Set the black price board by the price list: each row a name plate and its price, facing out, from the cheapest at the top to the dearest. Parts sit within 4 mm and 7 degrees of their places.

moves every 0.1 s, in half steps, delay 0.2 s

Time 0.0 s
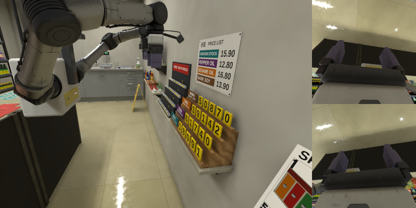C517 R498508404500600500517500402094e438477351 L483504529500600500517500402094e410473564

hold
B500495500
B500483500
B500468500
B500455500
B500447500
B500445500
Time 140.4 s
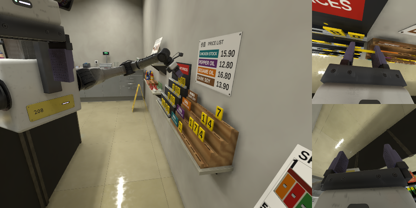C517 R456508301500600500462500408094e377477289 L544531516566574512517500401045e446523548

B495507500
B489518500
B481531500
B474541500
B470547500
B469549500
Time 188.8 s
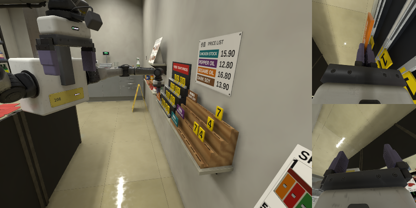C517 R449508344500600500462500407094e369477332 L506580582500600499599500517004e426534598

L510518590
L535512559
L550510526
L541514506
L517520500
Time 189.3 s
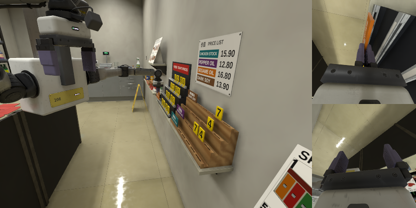C517 R449508344500600500462500407094e369477332 L510584602500600499599500517004e429533596

L502516499
hold
hold
hold
hold
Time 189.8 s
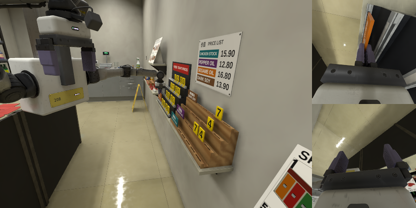C517 R449508344500600500462500407094e369477332 L512587602500600500599500517004e431533595

hold
hold
hold
L500508500
L499516498
L499522498
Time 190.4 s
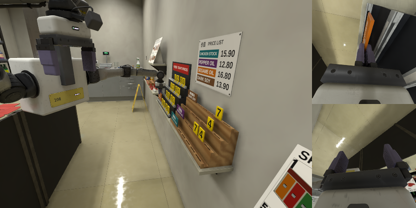C517 R449508344500600500462500407094e369477332 L512587602500600500599500517004e431533595

L500522500
L501520502
L499518498
hold
hold
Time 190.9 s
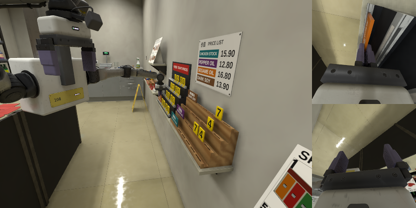C517 R449508344500600500462500407094e369477332 L512593601500600500599500517004e432534595

L500500500
hold
L500500500500500500516
hold
hold
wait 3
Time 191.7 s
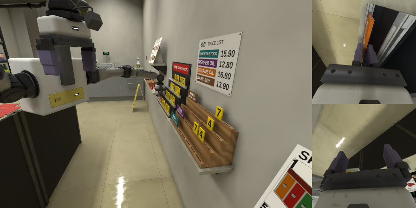C517 R449508344500600500462500407094e369477332 L512593601500600500599500517020e432534595

hold
hold
L500480500
L495460498
L471456485
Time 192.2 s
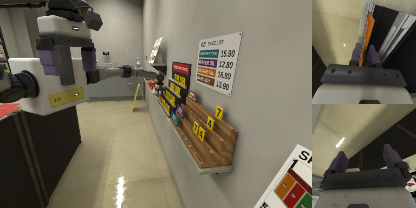C517 R449508344500600500462500407094e369477332 L512593601500600500599500517020e432534595

L451466465
L463484431
L492494400
L515498387499500498500
L522500387499500496500
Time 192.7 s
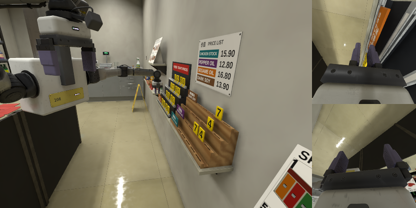C517 R449509344500600500462500407094e369477332 L505585591500600500599500517020e424534598

L518502389500500496500
L516502389500500496500
L520500390500502494500
L522500389500502494500
L519500390502500493500e554492467
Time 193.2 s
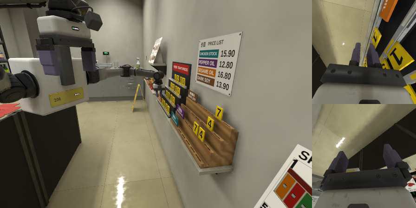C517 R449508344500600500462500407094e369477332 L510584560504600501598496517020e435533593

Re500496500 L517502391502500493500e556488462
L518502389500500494500
L520500390500500494500
L520498390500500494500
L519500390500500494500
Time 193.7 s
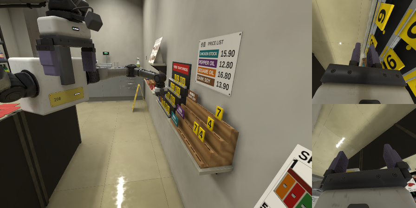C517 R449509344500600500462500408094e369477332 L515585531511599502598489517020e451531582

L519500390502500493500e560492432
L519500390502500493500e557486429
L519500390500500494500
L519500390
L520500390499500498500
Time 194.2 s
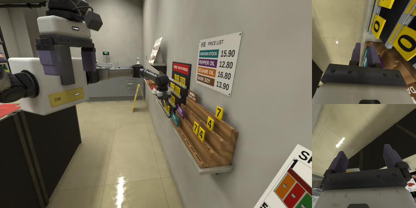C517 R449509344500600500462500408094e369477332 L520585501517599503597483517020e467529563

L525500396
L537502422
L547506454
L543512484
L530516499e504502483
